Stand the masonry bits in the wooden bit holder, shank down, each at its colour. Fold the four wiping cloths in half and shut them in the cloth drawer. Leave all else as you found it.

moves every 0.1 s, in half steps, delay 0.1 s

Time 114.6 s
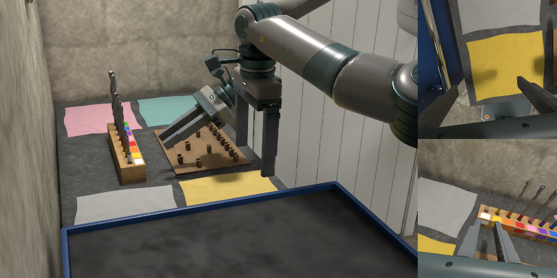C524 R477620518418552475464488592029e547564614 L526606464500600500472500596128e578551398

R591480544528482502500e498474547
R578484539526484502503e496474538
R559488531520488500500e495476525
R542492521514492501500
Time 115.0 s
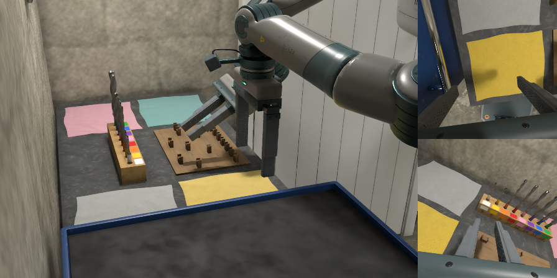C524 R490617524420555475456474586032e547561623 L526606464500600500472500596128e578551398

R524494513508494500500
hold
R505498503
hold
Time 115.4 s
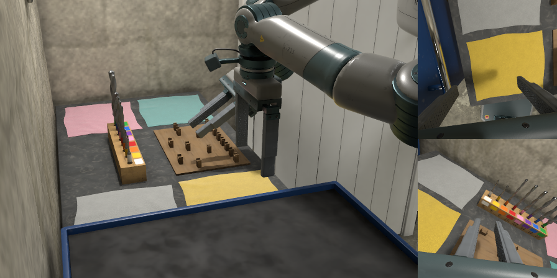C524 R494616526421556476453470583032e547559625 L526606464500600500472500596128e578551398

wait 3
R502500500e501496494 L502500502e499496504
Re503492495 Le501490504
Re508486493 Le505484505
Re510482492 Le507480506
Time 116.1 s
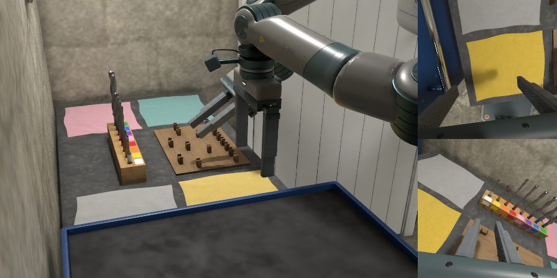C524 R494616526421556476453470583032e547559625 L526606464500600500472500596128e578551398

Re512478492 Le507476506
Re512476490 Le509472506
Re514474491 Le509470506
Re515472489 Le509468508
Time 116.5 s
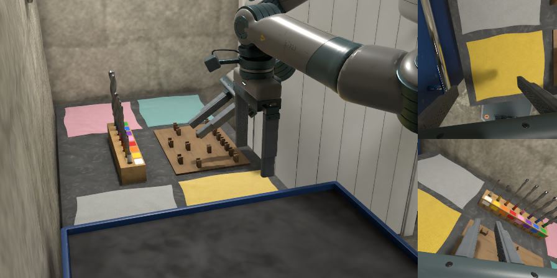C524 R494616526421556476453470583032e549555624 L526606464500600500472500596128e579547398

Re515472489 Le509468508
Re515472489 Le509468508
Re513472488 Le509470508
Re513476488 L504498501e507472508
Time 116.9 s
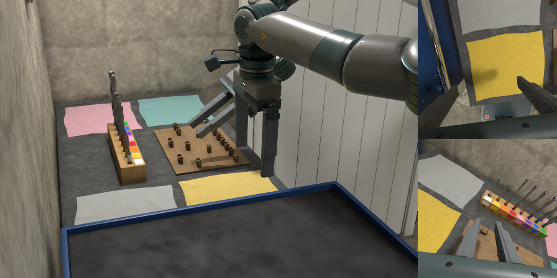C524 R494616526421556476453470583032e551551623 L526606464500600500472500596128e581542399

Re510478490 L502496500e505476507
R502496502e508482491 Le503480507
Re506486493
hold
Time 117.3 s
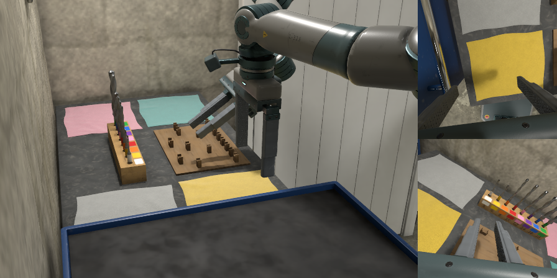C524 R494616526421556476453470583032e553547621 L526606464500600500472500596128e582538400

hold
hold
hold
R512496509505498503500
R525496516511494504500
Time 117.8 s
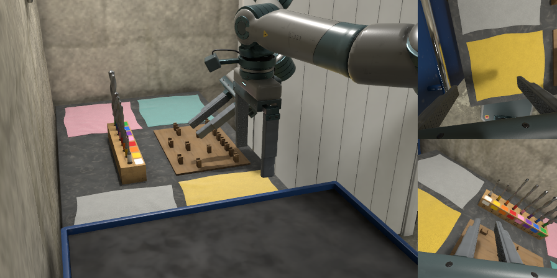C524 R494616526421556476453470583032e554546621 L526606464500600500472500596128e583537400

R547496528521486507500
R563498538529480508500e498484528
R576500547535476509500e497480532
R583502552539474510500
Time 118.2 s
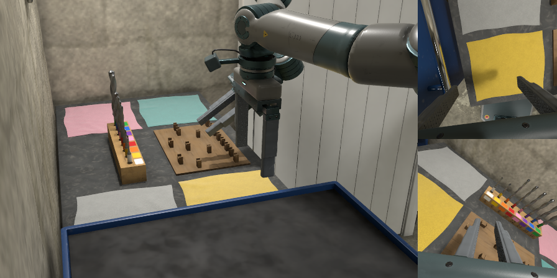C524 R501616530421556476448459575032e554546624 L526606464500600500472500596128e583537400

R586504555541472511500
R586504555541472511500e504484531
R586506557541472511500e502484529
R586508557541472511500
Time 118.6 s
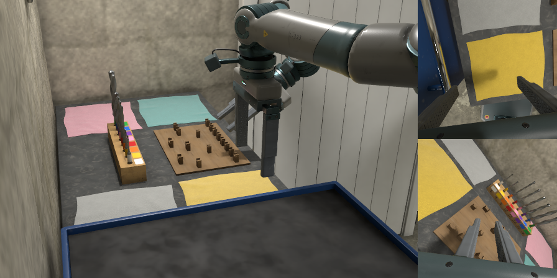C524 R515617539421557476441441555032e555543630 L526606464500600500472500596128e583537400

R586512559541472511500
R585516563541472511500e521506535
R582522565540472513500e543522548
R580532566540472515500e565538561
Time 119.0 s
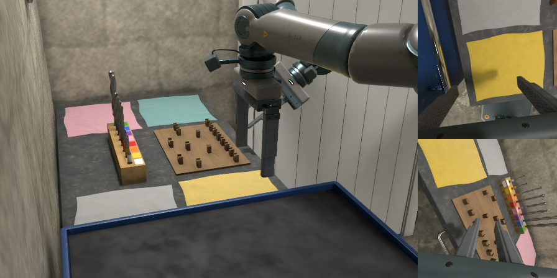C524 R528619548421557477438428531032e556542634 L526606464500600500472500596128e583537400

R573544569539472517500e584548567
R567560571537474518500e593550565
R550576570532476521500e591548554
R537590565528480522500e573544532
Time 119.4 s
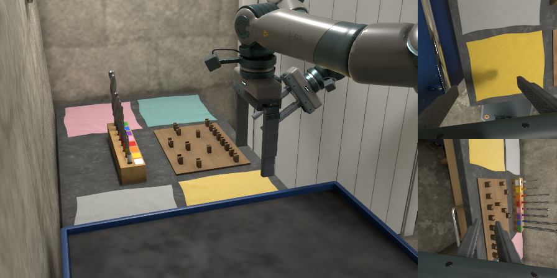C524 R539626559420555477442419506032e567549644 L526606464500600500472500596128e583537400

R521600556522484521500e566546516
R508606547519486518500e561548503
R499600535514490513500
R491588523508494510500
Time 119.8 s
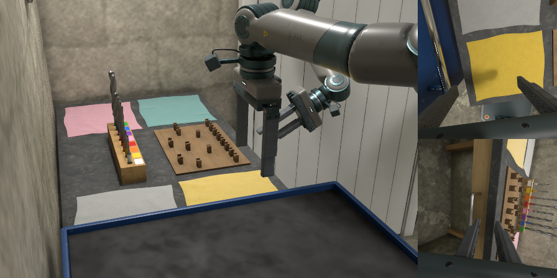C524 R542642567416549476452413490032e579556648 L526606464500600500472500596128e583537400

R490566510505496505500
R489546504
hold
hold
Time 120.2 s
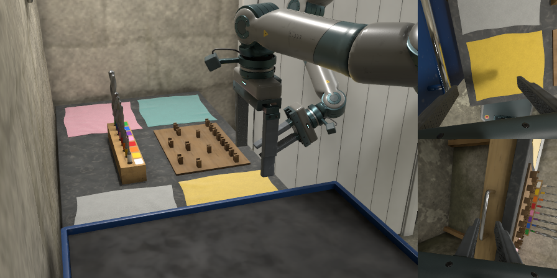C524 R540653569415546475456411486032e584562645 L526606464500600500472500596128e583536400

hold
R502500500
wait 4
R500500500
hold
hold
hold
R492504498
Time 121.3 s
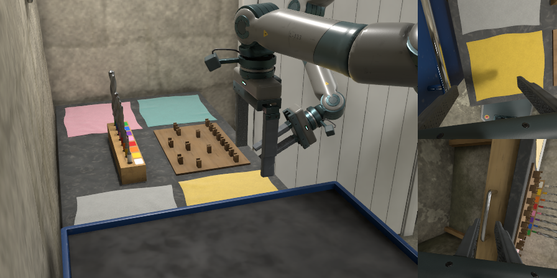C524 R540654569415547475455412486032e584562644 L526606464500600500472500596128e583536400

R481510494
R464522488e483504474
R452528486e479506465
R446532484e478508460
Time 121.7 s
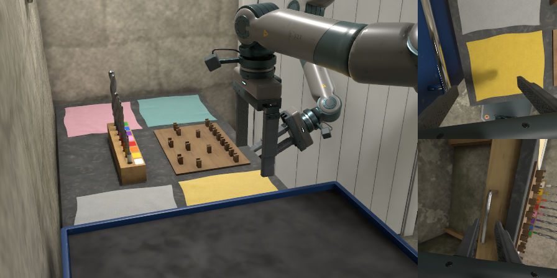C524 R536656568415547475455412486032e583563642 L526606464500600500472500596128e583536400

R452530486e481508465
R462524488
R473516492
R484508497
